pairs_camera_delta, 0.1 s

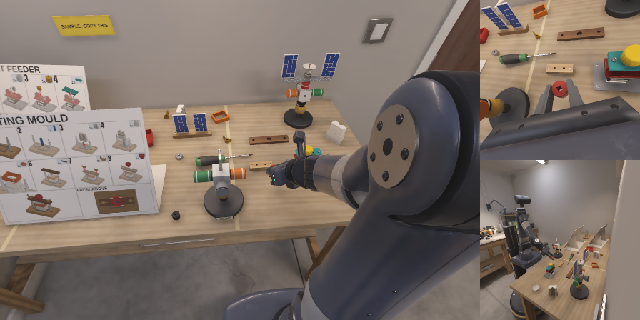R 104 27 703, -30 0 95, 91 -30 29, 28. Base. Head -5 47. Camera 1510, 0 -68 -73

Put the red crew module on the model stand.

position x=-36 y=-37 z=-21 rotation rx=+4.0 ry=-9.3 rz=-6.4 grip=-28 | base forward=+0 left=+0 turn_left=+0.0 | head pan=+0.1 tilt=+0.0
